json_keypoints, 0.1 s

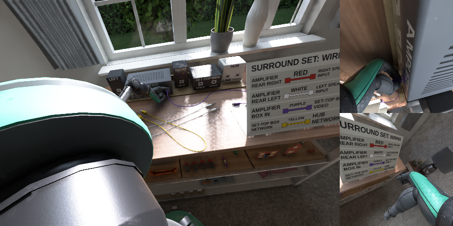R 534 -41 258, 0 0 -100, 100 0 0, 96, tips 15 -12 123, 21 106 124, 4 106 125, -13 107 122, -28 104 102. L 470 623 55, 99 -7 -10, 10 6 99, 7, tips 12 -35 124, 21 -58 125, 4 -58 125, -10 -43 56, -22 -41 51. Base. Head 52 40. Camera 116 66 517, 38 60 -70, 77 -62 -12
{"right": {"points": [534.4, -41.2, 377.7, 476.3, -40.8, 257.7, 592.3, -40.9, 257.6], "thumb": [15.0, -12.0, 123.1], "index": [21.1, 105.7, 124.2], "middle": [4.0, 106.2, 125.3], "ring": [-12.5, 106.7, 121.6], "little": [-28.1, 104.4, 102.2]}, "left": {"points": [351.0, 631.9, 66.0, 471.5, 624.2, 68.2, 468.8, 622.6, 41.0], "thumb": [11.5, -35.3, 123.6], "index": [20.7, -57.6, 125.3], "middle": [3.7, -57.9, 125.5], "ring": [-9.9, -42.8, 56.0], "little": [-21.7, -41.4, 51.2]}, "base": [0.0, 0.0, 0.000], "head": [0.900, 0.693]}

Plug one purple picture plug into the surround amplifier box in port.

{"right": {"points": [534.8, -40.0, 377.6, 476.5, -39.8, 257.7, 592.5, -39.9, 257.5]}, "left": {"points": [353.2, 635.6, 66.6, 473.4, 628.3, 66.2, 471.6, 627.3, 46.3], "thumb": [20.3, -72.8, 103.4], "index": [19.7, -37.7, 116.3], "middle": [5.2, -37.8, 114.5], "ring": [-10.0, -43.0, 55.6], "little": [-21.0, -40.6, 52.1]}, "base": [0.1, 0.2, 0.000]}
